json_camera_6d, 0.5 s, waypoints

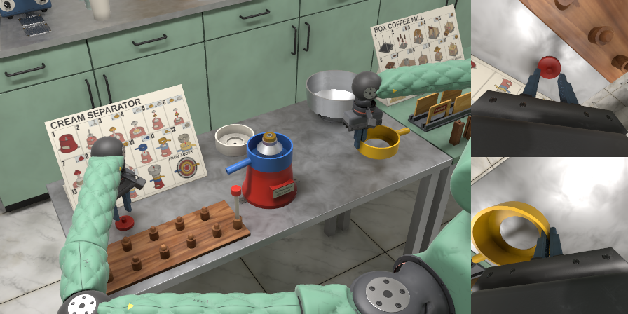R 393 -42 1645, 4 80 60, -96 20 -21, 4. L -322 155 1464, 4 80 61, -61 50 -62, 35. Base. Camera 1046, -3 -80 -60
{"right": {"position": [0.393, -0.042, 1.645], "rotation": [0.288, 0.571, -0.769, -0.957, 0.201, -0.209], "gripper": 0.004}, "left": {"position": [-0.322, 0.155, 1.464], "rotation": [0.794, 0.346, -0.500, -0.607, 0.498, -0.619], "gripper": 0.035}, "base": [0.000, 0.000, 0.000]}

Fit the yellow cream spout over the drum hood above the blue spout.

{"right": {"position": [0.230, -0.090, 1.530], "rotation": [0.265, 0.573, -0.776, -0.964, 0.189, -0.189], "gripper": 0.000}, "left": {"position": [-0.322, 0.155, 1.464], "rotation": [0.794, 0.346, -0.500, -0.607, 0.498, -0.619], "gripper": 0.035}, "base": [0.000, 0.000, 0.000]}
